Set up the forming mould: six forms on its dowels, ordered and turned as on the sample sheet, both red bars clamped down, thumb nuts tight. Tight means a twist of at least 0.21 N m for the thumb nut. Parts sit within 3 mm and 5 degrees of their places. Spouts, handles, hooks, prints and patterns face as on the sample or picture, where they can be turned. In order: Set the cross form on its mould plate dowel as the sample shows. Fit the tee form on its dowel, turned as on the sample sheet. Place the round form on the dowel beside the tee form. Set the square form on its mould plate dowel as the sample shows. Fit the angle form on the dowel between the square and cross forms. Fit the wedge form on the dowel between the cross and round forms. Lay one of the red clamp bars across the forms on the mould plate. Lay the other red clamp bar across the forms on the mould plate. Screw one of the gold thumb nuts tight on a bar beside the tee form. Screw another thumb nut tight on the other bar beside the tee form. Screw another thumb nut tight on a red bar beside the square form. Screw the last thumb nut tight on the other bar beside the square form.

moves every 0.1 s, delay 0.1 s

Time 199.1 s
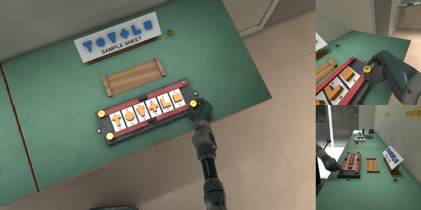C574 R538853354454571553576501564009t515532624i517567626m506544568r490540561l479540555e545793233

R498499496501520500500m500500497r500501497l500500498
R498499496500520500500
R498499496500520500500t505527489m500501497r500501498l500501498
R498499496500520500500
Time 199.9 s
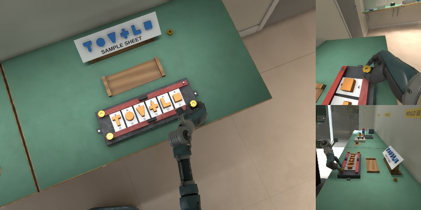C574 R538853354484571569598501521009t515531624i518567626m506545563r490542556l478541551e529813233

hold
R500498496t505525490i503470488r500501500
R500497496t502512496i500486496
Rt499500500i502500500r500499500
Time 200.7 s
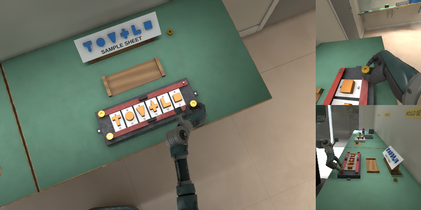C574 R538852353488571570599500517013t515529624i517569626m506545563r490542556l478541551e528814233

R499494500500499500500t500492500i500504500m500499505r500500503l500499503
R499495500500496500500i498501500m500499506r500499503
R500497499501491500500t500496500m500500506r500499507l501498506
R501498499501486500500m500500506l501500504e520483493
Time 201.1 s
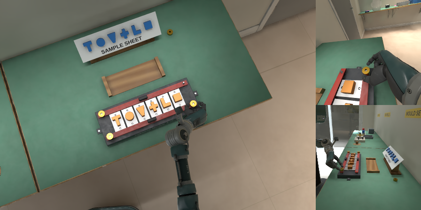C574 R538851353487571569598500519021t515522624i517573626m506544567r490541558l478540553e529813233

R502499500500481500500m500500505l500500503
R502499501500478500500m500499503r500500502l500500502
R501500501500478500500m500500502r500500502
R501500500500480500500r500500502
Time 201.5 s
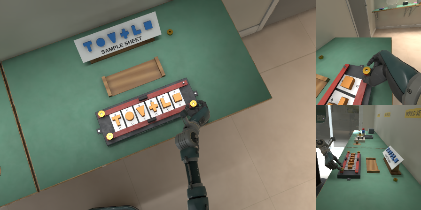C574 R538851353470571564591500542022t515521624i516572626m506543573r490541564l478540558e537805230

R500501500500483500500l501500501
R500502500500487500500
R500503500500492500500
R500502499500496500500
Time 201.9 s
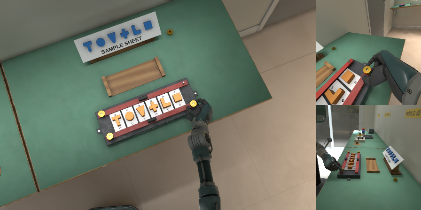C574 R538852353455571555578500563022t515521624i516572626m506544574r490541566l479539559e544794232

hold
R499499498
hold
hold
hold
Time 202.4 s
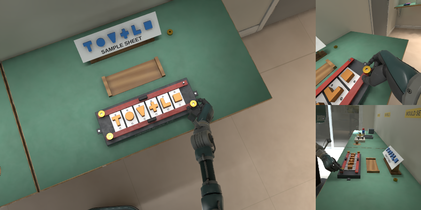C574 R538852353454571553576501565022t515521624i516572626m506544574r490541566l479539559e545792233

R500499499
hold
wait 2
R499500499t500503500i499496499
Rt500505500i499494499
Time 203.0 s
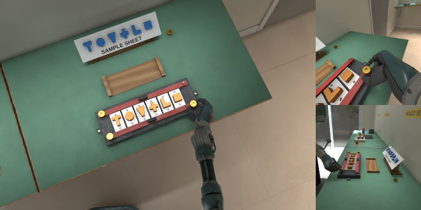C574 R539852354454571553576501565022t515521624i516572626m506544574r490541566l479539559e545792233

R498500499i500494500
Rt500504500i500496500
Rt500504500i500501500
R497499499500501500500t500504500
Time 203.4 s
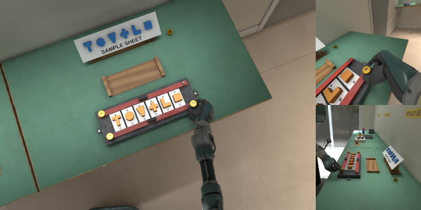C574 R539853354454571553576501565015t515526624i515568626m506544574r490541566l479539559e545792233

R497499498500507500500t501509498i502487497m500500499r500500499
R497499497500515500500t502520493i504475492m500500497r500500497l500500497
R497499497500520500500t503528489i505467487
R497499497500521499500i505469487m500500497r500500497
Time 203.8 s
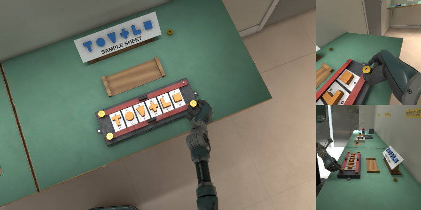C574 R539853354461571559584501555011t515529624i516566625m506544572r490541564l479540557e542798231

R497499496501521499500i504469487m500500497r500500497l501501498e475529501
R497499496501521500500t505526490m500500497l501501498
R497500496500521500500m500500497r500500497l501501498
R497500497500520500500m500500497l500500498
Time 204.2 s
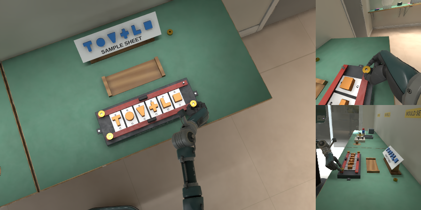C574 R538852354482571568597500525009t512531623i515566625m506544568r490541560l479541554e529813232

R497500498500514500500t507526490m500500497r500501497l500500498
hold
Rt509525490m500500497r500501498l500501498
hold
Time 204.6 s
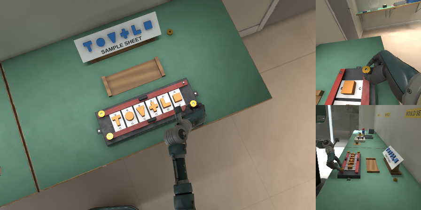C574 R538852354490570570599500514009t512531623i515566625m506544565r490541557l479541552e525816234

R499500498500501500500
R499500498500505500500t509526490m500501499r500501499
R498500498500510500500
R497500498499513500500
R497500498499513500500
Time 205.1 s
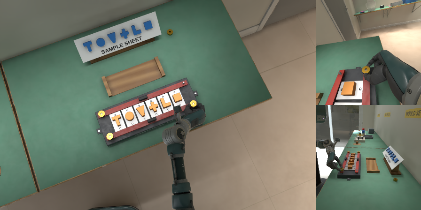C574 R538852354496570571600500505010t512530623i515565625m506545563r490542556l478542551e521818236

R498500498500509500500
hold
hold
Ri505472488r499501499
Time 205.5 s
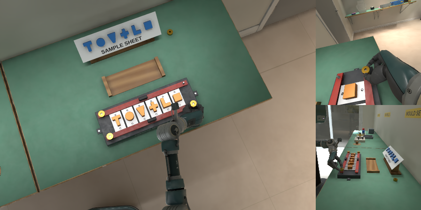C574 R538853352503571571600500495009t515530623i515563625m506545562r490542556l478542551e518820237

R499499502500501500500t506528489i505475489
R498499502500508500500e493501511
R497499502500514500500
R497499502500512500500
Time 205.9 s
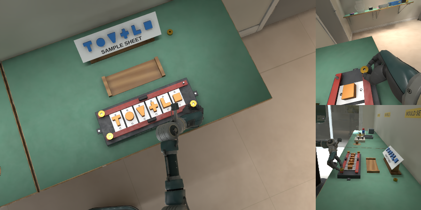C574 R538853352506571570600500491008t516530623i515562624m506545562r490543556l478542551e517820239

hold
hold
R500499502t506520493i504480493
R500498502t502507498i501493498
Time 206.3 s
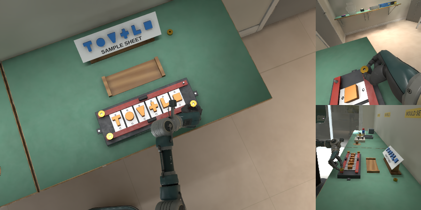C574 R538853352513571569598500481007t515531623i515562624m506545562r490543556l478542551e513821242

Rt500499500i500501500
Rt500499500
R500497502t501498500i500501500
R499496501t501498500i500501500
